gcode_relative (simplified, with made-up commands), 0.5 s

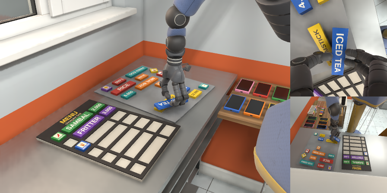R 75 -787 50, 2 0 -100, -19 98 -1, 32, tips 0 -28 159, 15 27 160, -15 27 160. Base. Camera 494 177 661, -26 -83 -49, -95 30 0

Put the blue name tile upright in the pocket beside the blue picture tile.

G91 G1 X95.3 Y21.0 Z2.5 A0.5 B-0.4 C-43.5 S16.9
